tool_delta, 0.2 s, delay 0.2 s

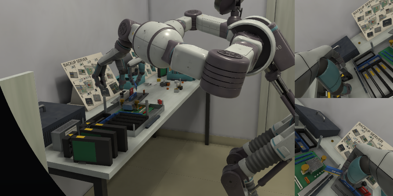R -85 404 1659, -10 99 -2, -99 -10 1, 0, tips 21 48 152, 25 68 155, 9 55 79. L -160 310 1228, -1 100 0, 92 0 -39, 63, tips 22 -17 153, 30 -99 154, 6 -100 154. Base. Camera 1325, -1 29 96, 100 4 0

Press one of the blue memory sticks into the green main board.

R560510504500505465500t506531486i506468484m500500501 L500500500t500500500i500501500m500500500 B500500500
